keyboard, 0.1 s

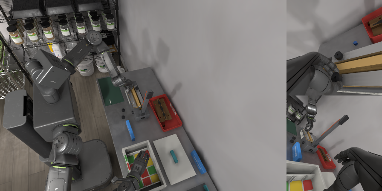R 41 937 266, 17 89 42, 34 -45 83, 81, tips 13 -11 103, 18 89 104, 3 89 105, -11 90 102, -24 88 86. L -36 1043 824, -1 100 -1, -62 -1 -79, 17, tips 13 -25 104, 20 -54 105, 5 -54 104, -8 -35 48, -18 -34 43. Base. Camera 1978, 5 80 59, 100 -7 0

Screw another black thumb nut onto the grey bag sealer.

R> w1 L> e12 x15
